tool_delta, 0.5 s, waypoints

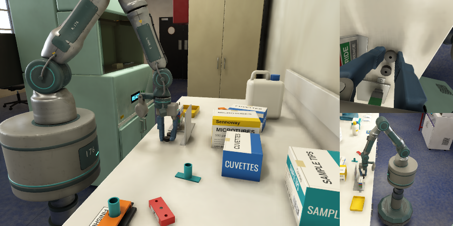R -28 385 896, 1 100 0, -96 0 27, 28. Camera 399, 0 30 95, 100 1 0

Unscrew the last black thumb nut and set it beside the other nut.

R500500500500500500516
